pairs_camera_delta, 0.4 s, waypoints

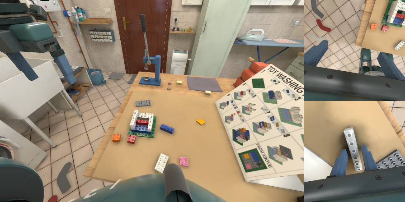R 625 181 484, -1 75 67, 79 41 -45, 31. L -274 -65 302, 0 75 66, 99 11 -12, 110. Base. Camera 487, 0 -75 -66

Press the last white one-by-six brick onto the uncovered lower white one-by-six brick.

R: position x=+0 y=+0 z=+0 grip=-31
